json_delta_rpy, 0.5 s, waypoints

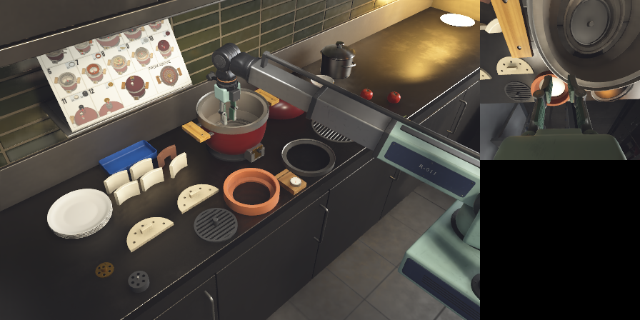R 851 210 216, 0 0 -100, 0 -100 0, 28. Base. Camera -44 955 1028, 56 -50 -65, -67 -75 0

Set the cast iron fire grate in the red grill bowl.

{"arm": {"position": {"x": -133.1, "y": 152.2, "z": -67.5}, "rotation": {"roll": 0.1, "pitch": 0.1, "yaw": 0.0}, "grip": 0.40}, "base": {"forward": -0.1, "left": 0.0, "turn_left": 0.0}}
